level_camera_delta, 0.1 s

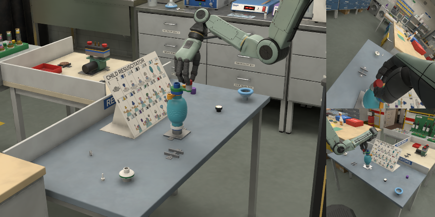R 95 727 2029, 0 100 0, -64 0 -77, 22, tips 20 37 147, 30 78 149, 8 77 149, -13 49 77. Base. Camera 994, -1 39 92, 100 2 0

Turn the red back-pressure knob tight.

R500500500500500500502t500502500i500499500m500499500r500499502
